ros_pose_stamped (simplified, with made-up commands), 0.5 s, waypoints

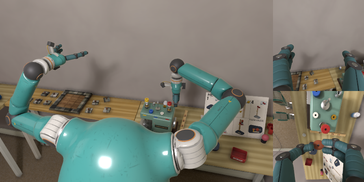R 513 -167 250, 3 -4 -100, 100 6 3, 18, tips 0 -20 130, 12 16 131, -12 16 131. L 416 341 568, 98 -17 -7, -17 -99 -2, 126, tips 0 75 145, 12 -74 147, -12 -74 147. Base. Camera -401 -199 985, 78 22 -59, 24 -97 -4
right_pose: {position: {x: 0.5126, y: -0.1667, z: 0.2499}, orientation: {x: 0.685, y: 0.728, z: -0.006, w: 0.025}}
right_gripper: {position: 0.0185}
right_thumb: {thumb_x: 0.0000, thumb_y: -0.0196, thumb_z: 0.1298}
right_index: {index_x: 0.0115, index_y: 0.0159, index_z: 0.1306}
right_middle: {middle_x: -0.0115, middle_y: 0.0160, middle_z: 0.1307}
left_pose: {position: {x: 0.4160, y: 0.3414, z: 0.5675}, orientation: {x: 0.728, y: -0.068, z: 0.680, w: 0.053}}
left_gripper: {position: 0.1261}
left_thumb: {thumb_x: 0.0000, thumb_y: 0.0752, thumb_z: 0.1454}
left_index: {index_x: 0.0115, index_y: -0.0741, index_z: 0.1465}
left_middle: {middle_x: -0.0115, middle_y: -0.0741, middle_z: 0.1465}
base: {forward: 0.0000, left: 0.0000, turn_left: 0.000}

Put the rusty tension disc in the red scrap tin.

right_pose: {position: {x: 0.4724, y: -0.3412, z: 0.1722}, orientation: {x: 0.612, y: 0.788, z: -0.015, w: 0.056}}
right_gripper: {position: 0.0040}
right_thumb: {thumb_x: 0.0000, thumb_y: -0.0160, thumb_z: 0.1279}
right_index: {index_x: 0.0115, index_y: 0.0126, index_z: 0.1293}
right_middle: {middle_x: -0.0115, middle_y: 0.0132, middle_z: 0.1294}
left_pose: {position: {x: 0.4159, y: 0.3417, z: 0.5668}, orientation: {x: 0.728, y: -0.068, z: 0.680, w: 0.052}}
